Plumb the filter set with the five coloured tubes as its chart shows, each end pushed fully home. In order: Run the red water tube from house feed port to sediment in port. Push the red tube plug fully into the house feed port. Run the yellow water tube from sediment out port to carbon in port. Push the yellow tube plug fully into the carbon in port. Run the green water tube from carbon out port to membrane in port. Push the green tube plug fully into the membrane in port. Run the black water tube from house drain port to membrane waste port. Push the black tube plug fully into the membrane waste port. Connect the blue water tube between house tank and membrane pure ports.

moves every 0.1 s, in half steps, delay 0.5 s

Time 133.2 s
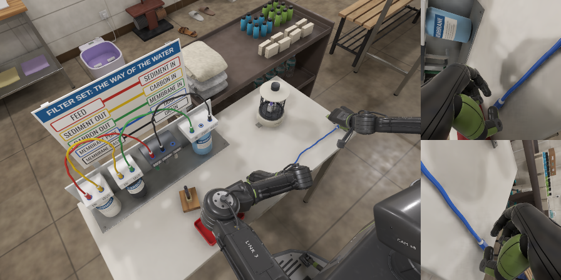C554 R620733426539587530438501578008t517530606i518564608m506543574r490540566l479539559e681660362 L523733351460586468560499420008t518470606i518436608m506457574r490460566l478461559e494666310

L501506497499500498500
Ri500500501
R501504497t500505501i500496501 Lt500496501i500504501
L501504497e501512497
R502504499i500495500 L500504496e500518496
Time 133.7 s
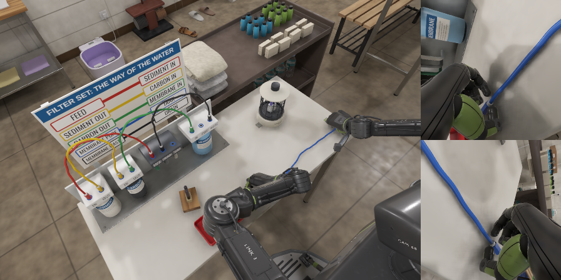C554 R620737426539587531438500579008t517530606i518564607m506543574r490540566l479539559e679661364 L523736351459586470560500420008t517469606i518436607m506457574r490460566l478461559e494672309

R503504498t501502500i501495501 L499504494t501498500i501505500e500518496
Le500516496
Rt501501500i501496501 Lt500499500i500504501
Rt500502500i500495500 Lt500504500i500504501
Li500504501
Rt500497500i500496500 L500504496i500504501
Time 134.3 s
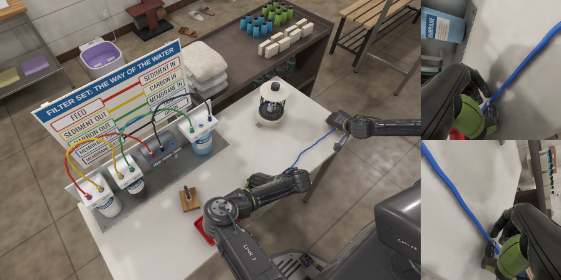C554 R620737426539587531438500579002t517535606i518560607m506543574r490540566l479539559e680661364 L523736351459586470560500420002t517466606i518439607m506457574r490460566l478461559e493674308

Ri500495500 Li500504500
Li500504500
Ri500496500
Ri500496500 Li500503500
Li500503500
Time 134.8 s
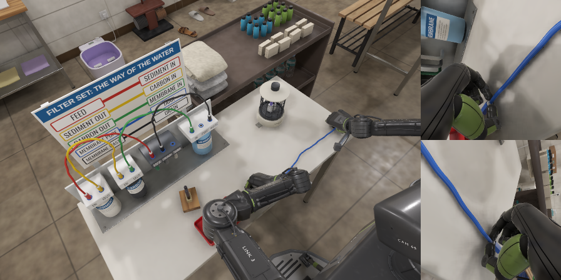C554 R620737426539587531438500579000t517536607i519555608m506543574r490540566l479539559e680661364 L523736351459586470560500420002t517468606i519445607m506457574r490460566l478461559e493675308

Ri501496499
Rt501507497i501495497m500501499 Li500503500
Rt502516492i503487491m500500497r500500497l500500498 Li500504500
Rt503523486i504481485m500500497l501500497 Lt500498499i500501500
Rt503524484i505480484m500500497r500500497 Lt502488495i502509495m500500498r500500498l501500499
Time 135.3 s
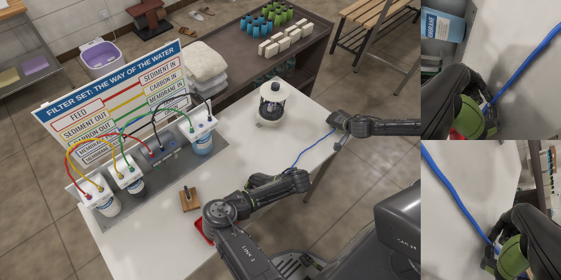C554 R620737426539587531438500579000t517533607i519552608m506543574r490540566l479539559e680661364 L523736351459586470560500420001t517469606i519448607m506457574r490460566l478461559e493675308

Ri505480484m500500497r500500497l501501497 Lt503479489i504516488m500500497r500500497l501500497
Rm500500497r500500497 Lt504476485i505520484m500500497
Rm500500497r500500497l500500498 Lt504476485i505520484m500500497r500500497l501500497
Rt503524485i505479484m500500497r500500497l500500498 Lm500500497r500500497
Rt503524484m500500497l500500498 Lm500500497l500500498
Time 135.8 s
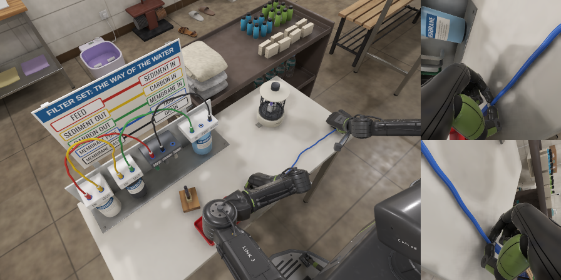C554 R620737426539587530438500579000t518535606i520550607m506543571r490540563l479539557e680661363 L523736351459586470560500420001t517469606i519450607m506457574r490460566l478461559e493675308

Ri505479483m500500497r500501498l500501498 Lt504476484i505521483m500500497r500499497l500500498
R498498497r500501498l500501498 L498498497m500500497l500500498
R497484495m500501498 L496480498m500500497r500499497l500499498
R491466493498500501500t503525483r500501499l500501499 L493456500502498499500m500500497l500499498e494460506
R481446492496502509500t503522486i505481485m500501498l500501499 L487432498508496498500t503480487i504518486m500500497r500499498l500499498e487428505
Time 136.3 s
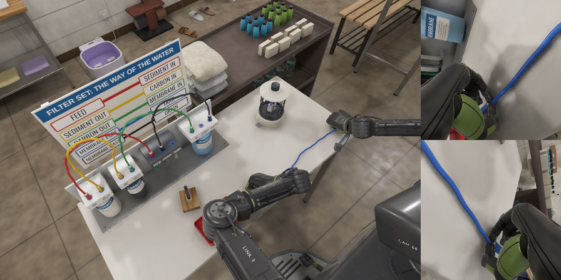C554 R620737426539587531438500579000t518536606i519550607m506544567r490540559l479540554e680661363 L523736351459586470560500420000t517465606i520450607m507456569r490460561l479461555e493675308

R468434486491502517500t502518489i504484488m500501498r499501499l500501499 L477416500517490497500t502484490i503515489m500500497r500499498l500499498e481406500
R453428479484502524500t502514493i503487492r499501498l500501499e504492495 L460404503527480495500t502487493i503512492m500499498e473392486
R436428475481502530500t501513493i502488492e498496504 L446402507535476493500r500499499l500499499e469386472
R422432472479504531500t502514492i503487491r500502499e489498513 L434402511539474491500m500499500r500498499e464396456
R416440469481504530500t502515491m500500501 L428408513539472491500e461428451
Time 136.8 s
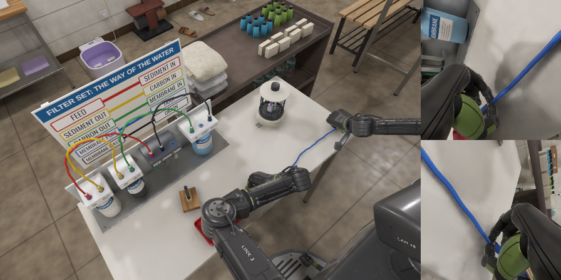C554 R619733425538588529438501579000t518536607i519550607m506545563r490541557l478541551e681660362 L522730351460587470560500420000t517465607i520450607m507456565r490459557l478460552e491667308

R411444469483502529500t501513493i502488492 L421416517539472491500r499499500e462448448
R410450467481502527500r500500501 L416424520540474492500e468448447
R408454467483502526500 L416428523540474492500e470462450
R408458467485502525500t501514492l500499501 L417436524540472492500e471484456
R406460468485502525500t502516491i503486490 L418444526540472492500
